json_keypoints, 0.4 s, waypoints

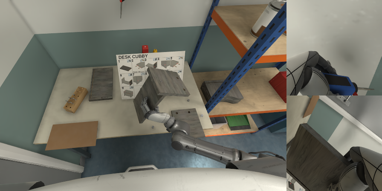R 498 -59 976, 97 25 3, -25 91 32, 11, tips 16 34 134, 25 62 136, 5 60 135, -11 59 131. L 810 13 1394, 27 60 -75, -96 21 -17, 35, tips 14 -24 133, 23 -75 136, 7 -75 136, -11 -72 131. Base. Head -5 56. Camera 129 -9 1585, 55 -5 -83, -9 -100 0
{"right": {"points": [382.0, -89.4, 971.7, 502.0, -73.5, 970.8, 494.2, -45.1, 980.6], "thumb": [15.8, 33.7, 133.6], "index": [24.8, 61.7, 135.7], "middle": [5.4, 60.2, 134.8], "ring": [-11.0, 58.7, 131.3]}, "left": {"points": [778.0, -59.7, 1484.6, 783.6, 18.4, 1389.6, 836.4, 6.9, 1399.2], "thumb": [14.2, -23.7, 133.3], "index": [23.4, -74.9, 135.8], "middle": [6.6, -74.7, 135.8], "ring": [-11.4, -72.1, 131.2]}, "base": [0.0, 0.0, 0.000], "head": [-0.089, 0.976]}

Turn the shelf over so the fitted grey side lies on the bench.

{"right": {"points": [379.5, -87.9, 983.4, 497.8, -65.3, 984.4, 492.8, -48.6, 995.2], "thumb": [25.8, 90.3, 95.7], "index": [18.8, 26.7, 114.7], "middle": [5.4, 45.0, 126.6], "ring": [-11.4, 51.4, 128.3]}, "left": {"points": [776.6, -59.3, 1486.6, 790.3, 17.2, 1393.1, 828.7, 8.7, 1400.3], "thumb": [25.2, -82.6, 101.3], "index": [21.4, -37.9, 119.9], "middle": [5.8, -53.0, 127.0], "ring": [-10.9, -63.3, 128.4]}}
